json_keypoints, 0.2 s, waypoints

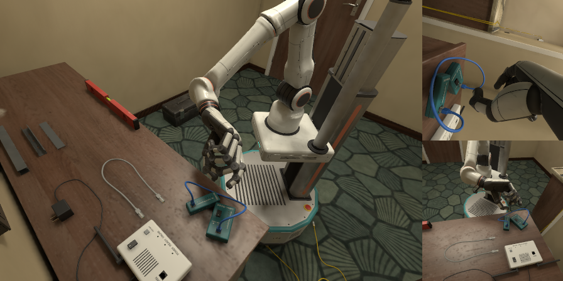R 445 457 927, 42 82 -38, -87 49 10, 11, tips 69 70 155, 23 131 171, 7 74 148, -14 56 119, -30 53 95. Camera 480 824 1402, -7 -73 -68, -100 3 7
{"arm": {"points": [394.9, 358.0, 973.0, 458.8, 449.1, 925.3, 431.7, 464.3, 928.5], "thumb": [68.5, 69.9, 155.2], "index": [22.9, 131.0, 170.9], "middle": [6.9, 73.7, 148.2], "ring": [-14.4, 55.6, 118.6], "little": [-30.3, 53.2, 94.9]}}

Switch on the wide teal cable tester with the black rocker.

{"arm": {"points": [394.8, 358.0, 973.0, 473.0, 441.0, 923.8, 417.2, 472.5, 930.2], "thumb": [87.5, 140.9, 109.2], "index": [34.9, 200.0, 140.9], "middle": [5.9, 210.7, 152.2], "ring": [-24.4, 197.6, 145.6], "little": [-56.3, 156.2, 135.9]}}
